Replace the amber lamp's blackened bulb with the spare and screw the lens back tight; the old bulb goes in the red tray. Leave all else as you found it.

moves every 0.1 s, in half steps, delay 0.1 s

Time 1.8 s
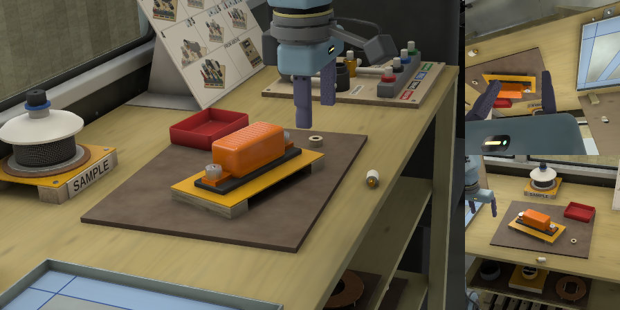C522 R517571447501600500456500410072e594502427

hold
R500502510500496500500
R500502523500490500500
R499506547500482500500
R501510571500472500500
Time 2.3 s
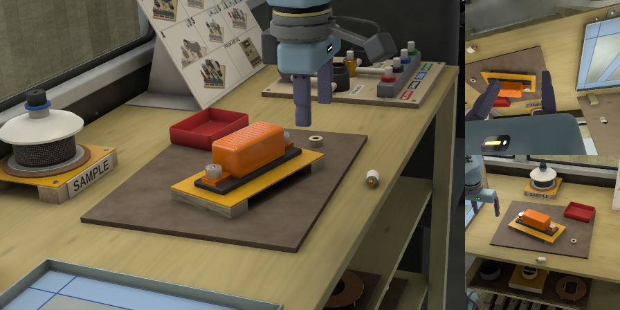C522 R517571451501600500461500408072e593502427

R499514590500466500500
R499516600502462501460
R501520601502460501500
R501524601500458500500
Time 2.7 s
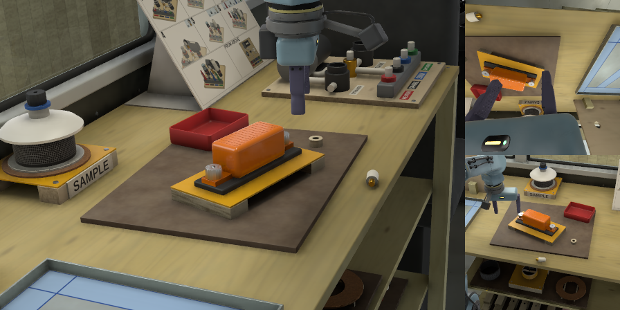C522 R517574470500600500485500401068e587502431

R500528606500458500500
R500530603502458501500
R501532598502458501500
R499538600503458500500
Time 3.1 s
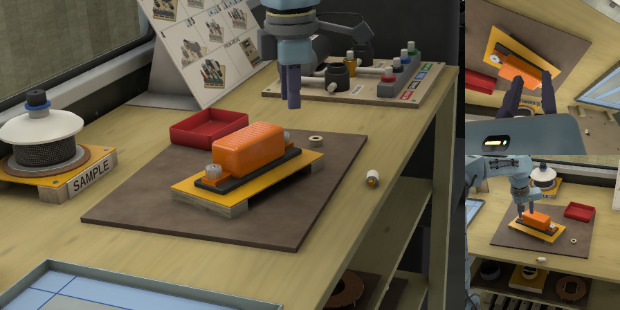C522 R517580492500600500517500402032e576504439

R501538591502462501500
R501536584500464500500
R500528566500472500500
R498518539502482501500
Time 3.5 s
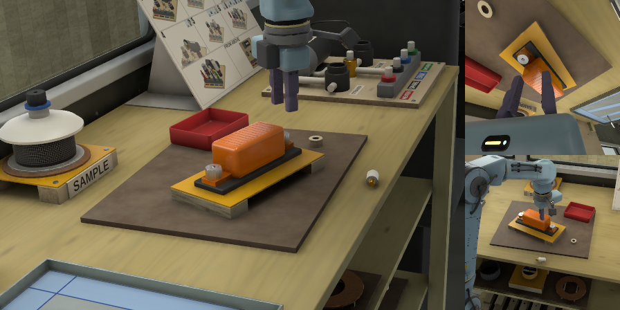C522 R517588512501600499544499410032e566509451

R501508521502490501500
R500504510
R499502504500498500500
hold
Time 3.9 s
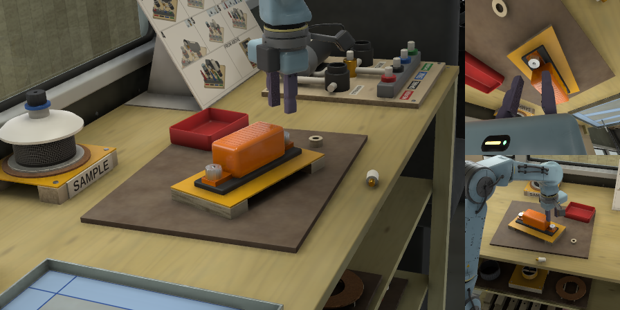C522 R517590516500600500550500413032e564511455

hold
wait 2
R499512502
R500524503
R499536504
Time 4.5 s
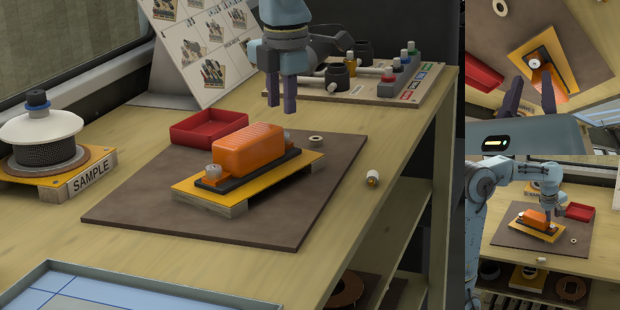C522 R517591516500600500550500413032e564511456

R499540502
R499540502
R499534502
R498522503
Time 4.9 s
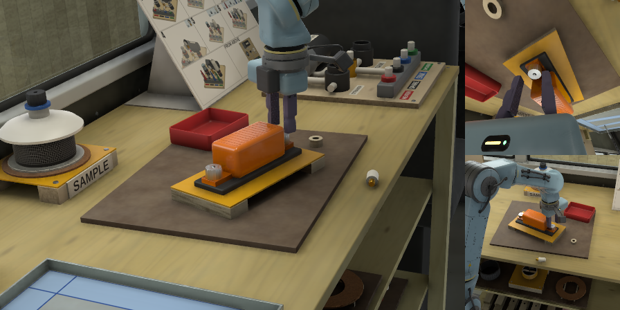C522 R517599517500600500550500413032e561512458

R498512503
hold
hold
R499500502500500500468
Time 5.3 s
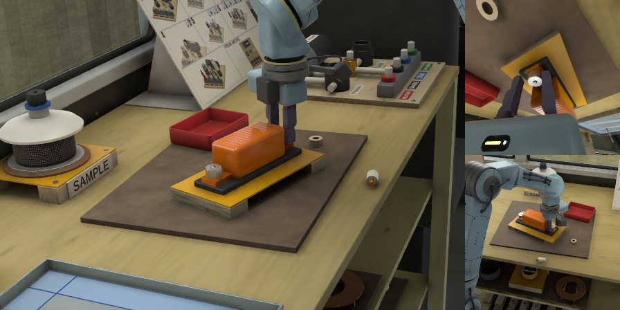C522 R517602517500600500550500413032e560513459

hold
hold
R500500500
hold
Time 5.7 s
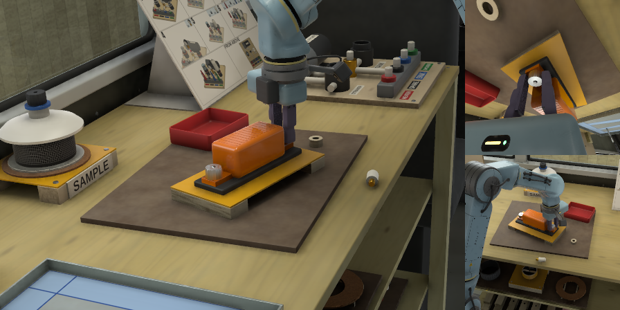C522 R517602517500600500550500413022e560513459

hold
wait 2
R500508500500498500500
R500514500500492500500
R503516502501468498500
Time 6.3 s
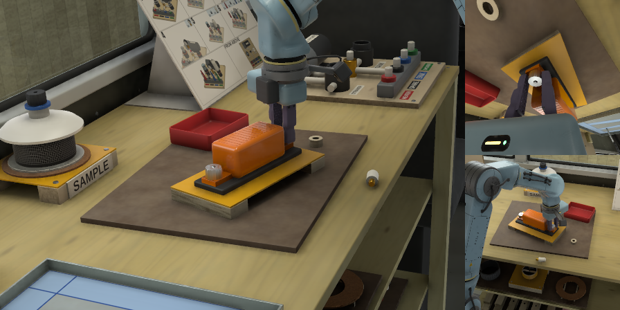C522 R517602517500600500550500413022e560513460

R505516504501444498500
R504516505501432498500
R504516505500436500500
R502516504500458500500
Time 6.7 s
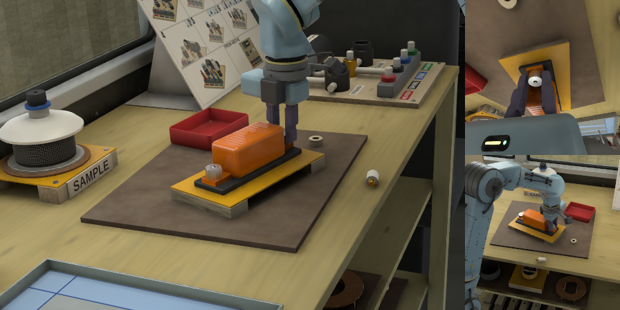C522 R517602518500600500576501435022e562513461

hold
hold
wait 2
R500508500
R500502500500496497505
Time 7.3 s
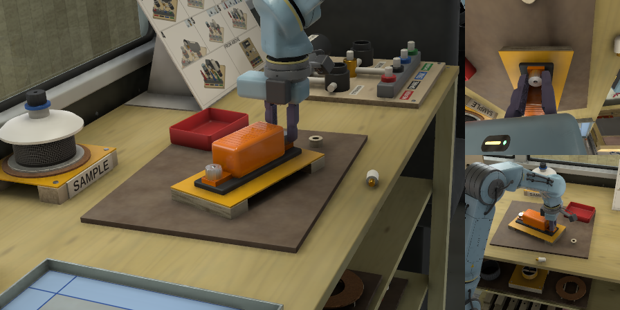C522 R518602519499600500587501450022e563513462

R502502501500476497500
R502502504500456500500
R502502504500456500500
R500502503500472500510
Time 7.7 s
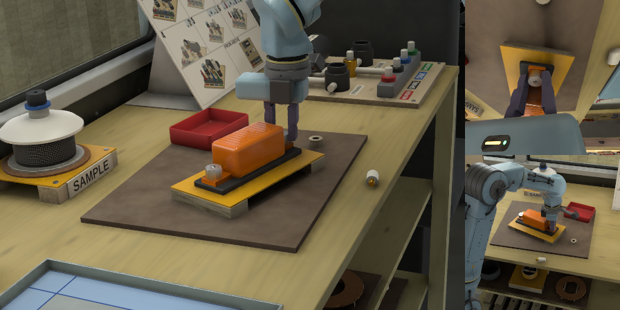C522 R518602519500600500595500469022e563513463

R501500496500524500504
R500498490500576500500
R497498488500600500500
R494500488500606500500
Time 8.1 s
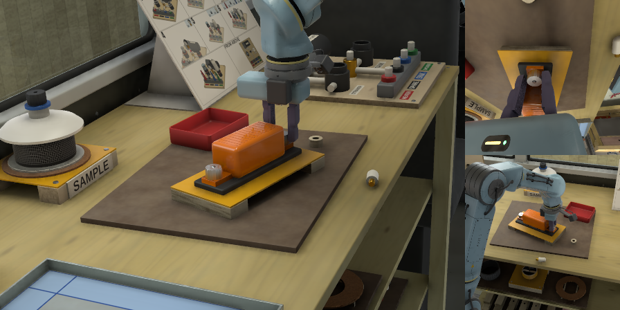C522 R518602518500600500582500443026e563513462

R492500491500596500500
R492500497499574502500
R496502502500524500492
R502502504500454500500e501502506
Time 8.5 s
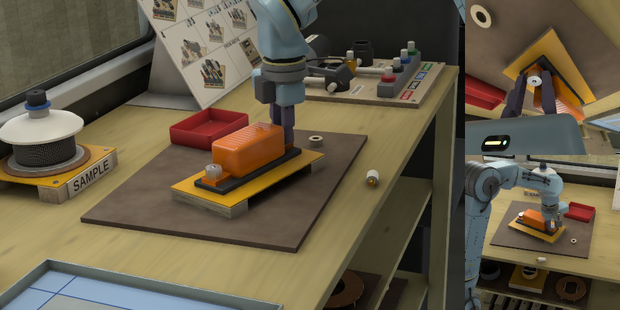C522 R516602517500600500534500406026e560513459

R507500508500410500500
R507500510500396500500
R504500511501400498500
R503500510501416498495
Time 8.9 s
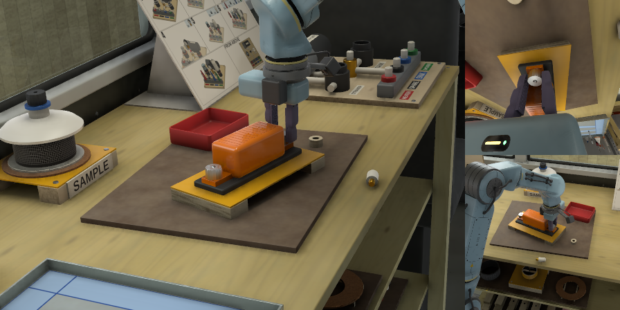C522 R517602518500600500584500445022e562513461

R502500507500446500510
R501500498500510500504
R502500491500572500500
R497500488500600500500
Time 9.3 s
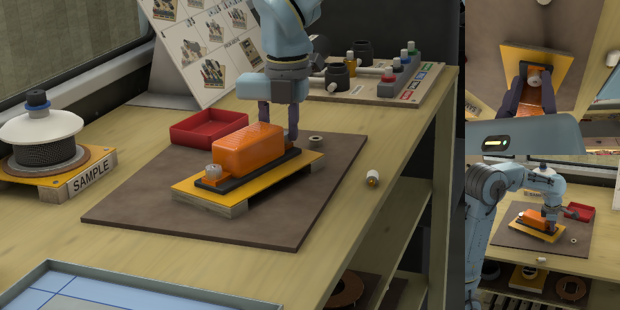C522 R518602519500600500591500459029e564513463

R494500488500604500500
R492500491500594500500
R492500497500576500500
R498500503500524500492
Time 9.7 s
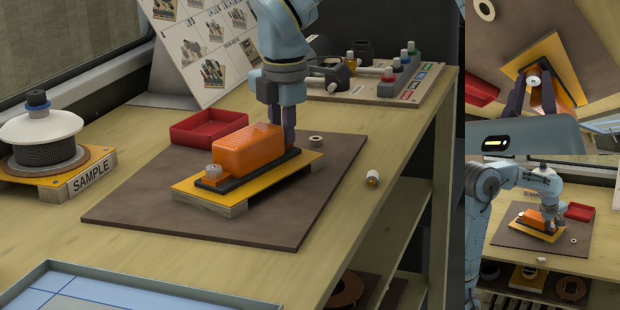C522 R517602517500600501542500409026e560513459

R502500504500454500500
R507500508500408500500
R506500509500394500500
R506500509500400500500
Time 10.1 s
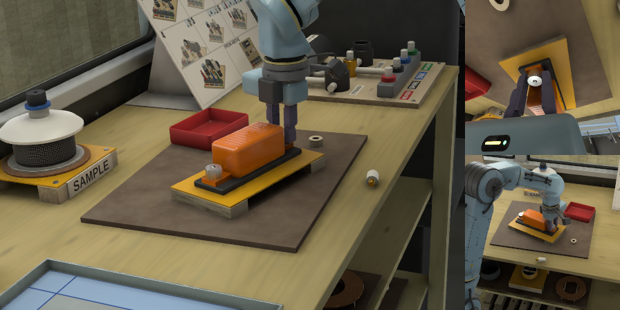C522 R517602518500600500572500431023e561513461

R503500510500418500494e507502510
R501500506500444500510
R501500498500510500504
R502500491500572500500
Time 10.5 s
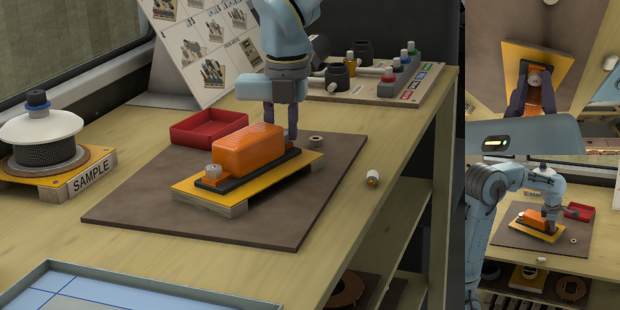C522 R518602519500600500596500473026e563514463

R497500488500600500500
R493500490500604500500
R493500492500594500500
R492500497500576500500
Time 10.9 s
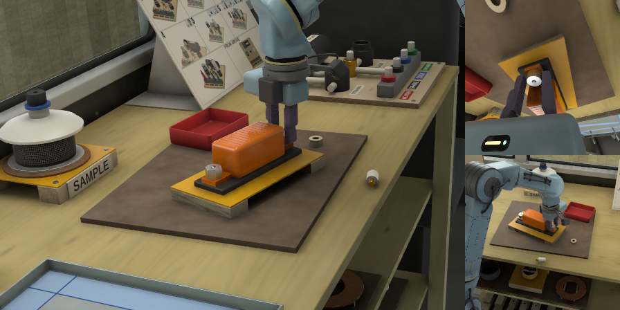C522 R517602517500600500555500417027e561513460

R496500502500526500492
R502500504500456500500
R507500508500408500500
R507500510501396498500
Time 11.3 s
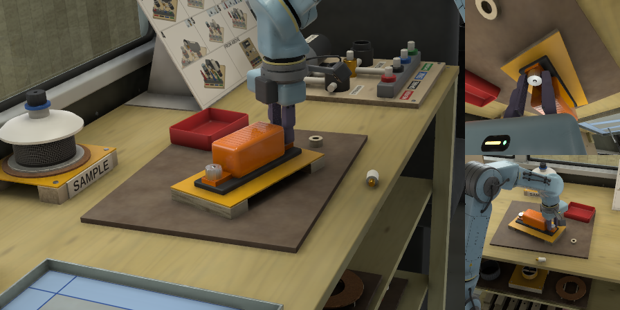C522 R517602517500600500556500417023e560513459

R506500509501398498500
R503500510500416500494
R502500507500444500510
R503500500500510500504
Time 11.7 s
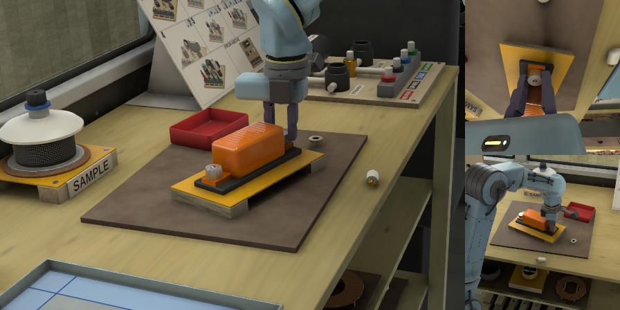C522 R518602519500600500596500471022e564513463

R502500491500572500500
R497500488500600500500
R493500490500604500500
R492500491499594502500e477500480
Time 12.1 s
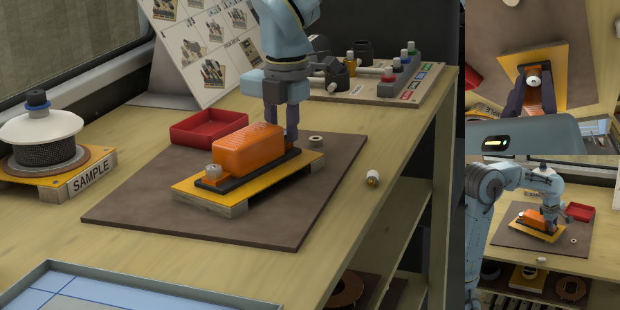C522 R517602517500600500569500428026e562513461

R492500497499574502500
R496500502500526500492
R504502505501456498500
R507500508501410498500
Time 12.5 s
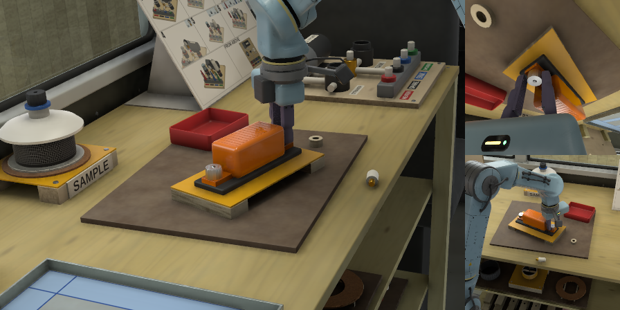C522 R516602517500600500541500409023e559513459

R507500508500394500500
R506500509500398500500
R504500508500416500495
R501500506500444500510
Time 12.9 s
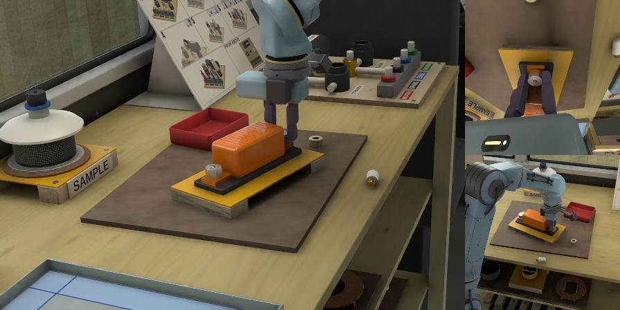C522 R518602519500600500592500460022e563513462

R501500498500510500504
R502500491500572500500
R497500488500602500500
R494500488500606500500
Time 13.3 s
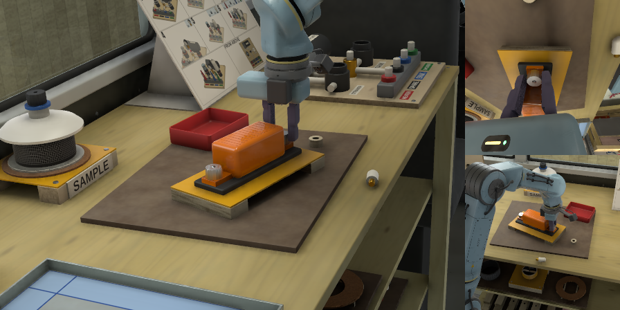C522 R518602518500600500582500443026e563513462

R493500492500594500500
R492500497500576500500
R496500502500524500492
R502500504500454500500
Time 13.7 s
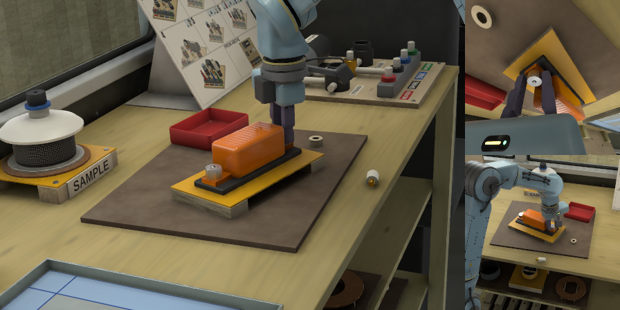C522 R516602517500600500535500406026e560513459

R507500508500410500500
R506500509500398500500
R506500509500398500500
R503500510500414500494
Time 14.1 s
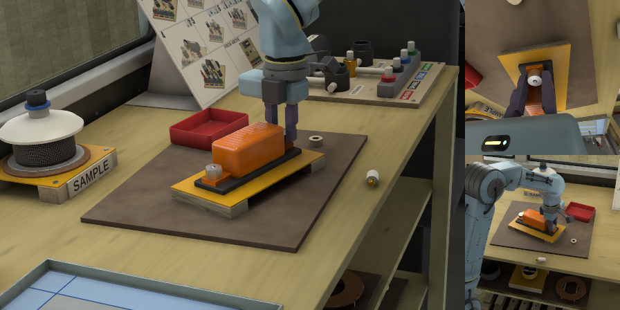C522 R517602518500600500583500444023e562513462

R501500508500436500500e504502508
R501500506500466500500
hold
hold
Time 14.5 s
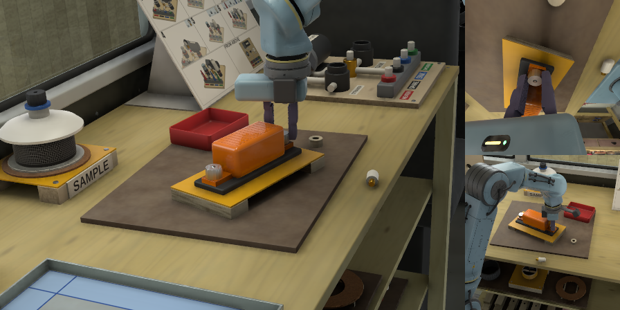C522 R518602519500600500598500481022e564514464

hold
hold
R501500496500544500510
R502500491500590500504
R498500489500606500500
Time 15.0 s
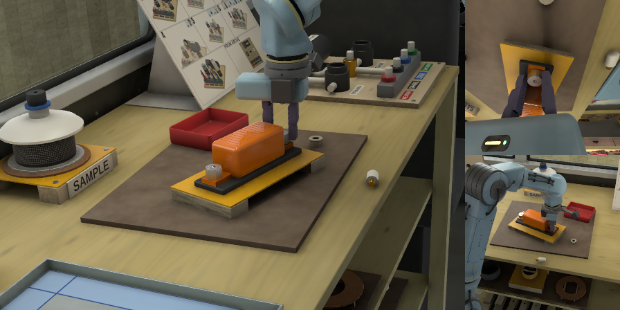C522 R518602519500600500592500460030e563513463

R494500488500606500500
R492500491500592500500
R492500497500574500500
R496500502500524500500
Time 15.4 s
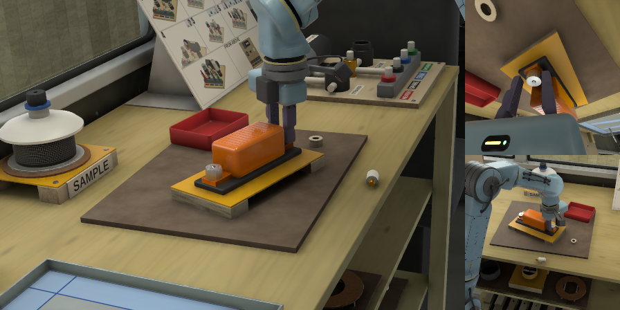C522 R517602517500600500542500409031e560513459

R502500504500456500491
R507500508500410500500
R507500510500396500500
R506500512501400498500
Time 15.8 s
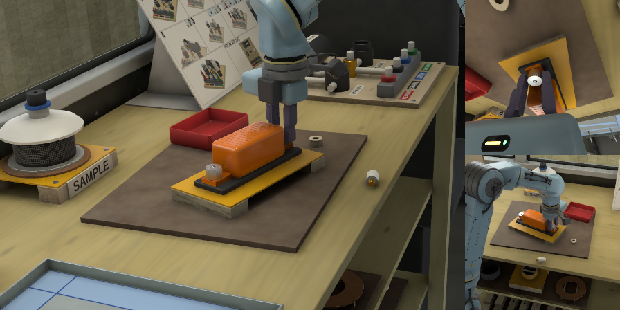C522 R517602518500600500571500430023e561513461

R504500511501414498494
R502500507500442500510
R503500500500510500504
R500500493500570500500
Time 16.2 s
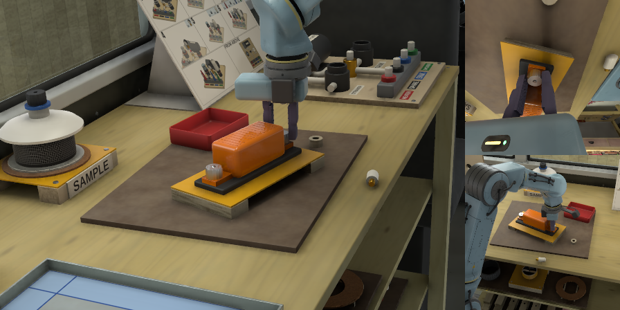C522 R518602519500600500596500472028e564513464

R497500488500600500500
R494500488500604500500e478500476
R492500491500594500500
R491500496500576500500
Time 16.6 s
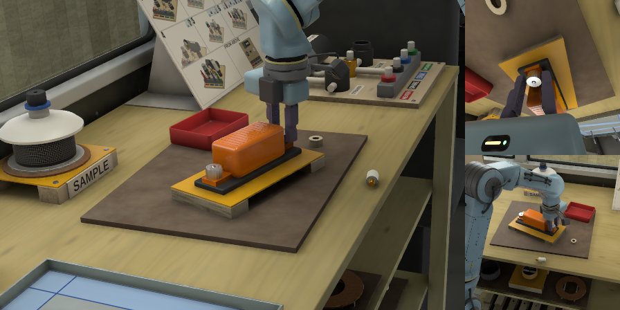C522 R517602517500600500554500416027e561513460

R498500503500524500492
R502500507500454500500
R507500508500410500500
R506500509500396500500
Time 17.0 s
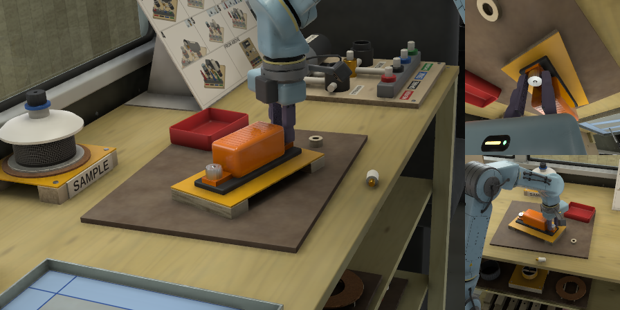C522 R517602518500600500556500417023e560513460

R506500509500398500500
R503500510500414500495
R502500507500444500510
R501500498500510500504
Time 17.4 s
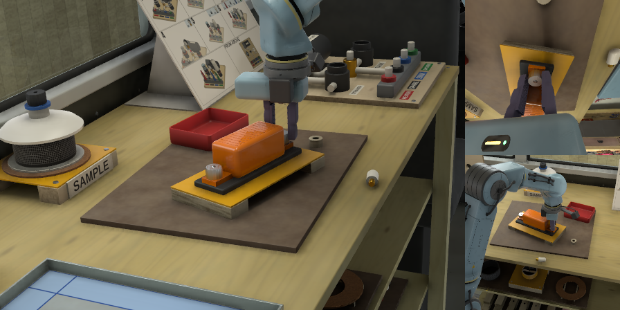C522 R518602519500600500595500470022e564514463

R502500491500572500500
R497500488500600500500
R494500488500604500500
R492500491500594500500
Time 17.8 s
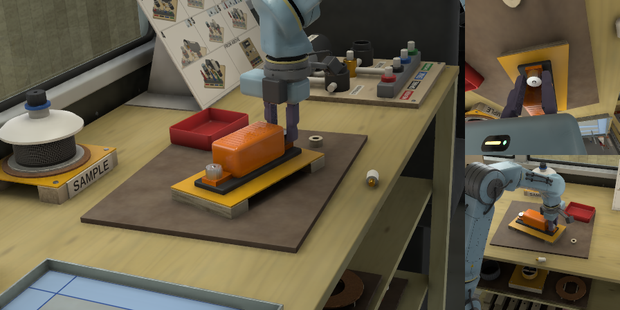C522 R517602518500600500569500428026e562513461

R492498497500574500500
R496500502500526500492
R502500507500456500500
R507500508500410500500
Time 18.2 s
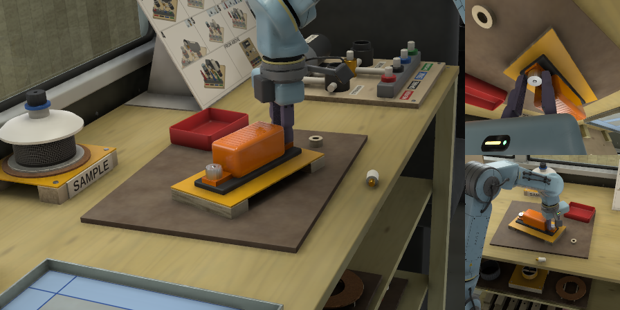C522 R516602517500600500540500408023e560513459

R507500510500394500500e513500512
R506500509501398498500
R503500510503414500495
R502500507500448500510
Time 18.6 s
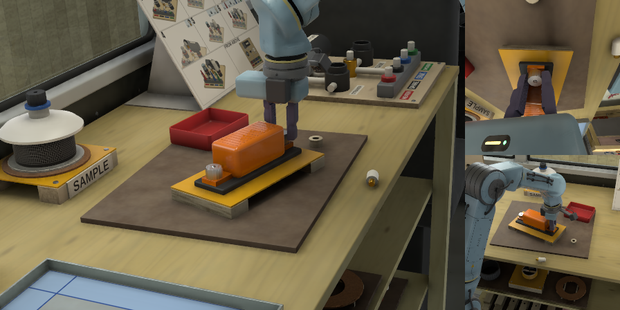C522 R518602519500600500592500460022e563513462

R501500498500510500504
R502500491500572500500
R497500488499598502500
R493500490499602502500
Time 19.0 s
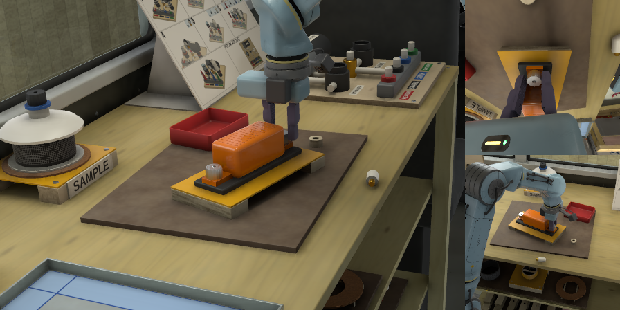C522 R518602518500600500582500442026e563513462

R493500492500594500500
R492500497500576500500
R496500502500524500492
R502500504500454500500
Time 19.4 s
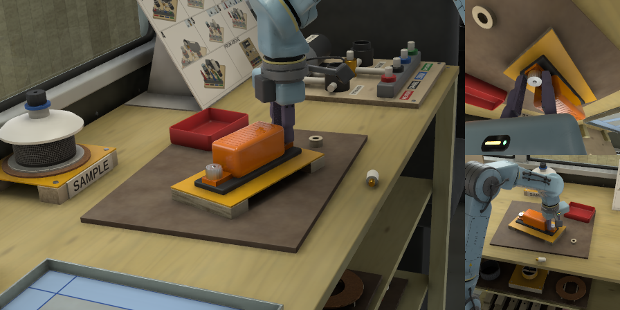C522 R516602517500600500534500406026e560513459

R507500508501410498500
R507500510501398498500
R504500511500400500500
R503500510500414500494
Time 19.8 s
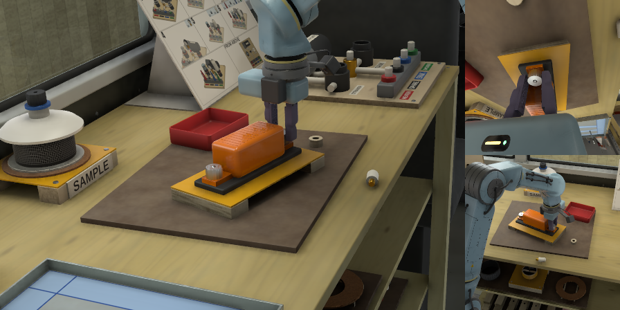C522 R517602518500600500583500445023e562513462

R502500507502444501510
R501500498500508500504
R502500491500572500500
R497500488500602500500
